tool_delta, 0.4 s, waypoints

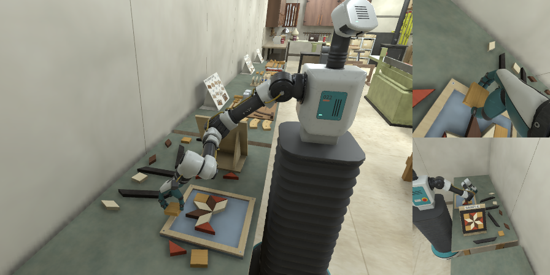R -121 662 751, 15 99 -5, -93 16 34, 53, tips 14 11 124, 23 79 125, 6 79 125, -10 43 56, -22 42 51. Base. Camera 745, 1 43 90, 100 -1 0

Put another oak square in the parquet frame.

R500447517507499496485t502515498i499493499m500493499r500500500l501499501 B500500500
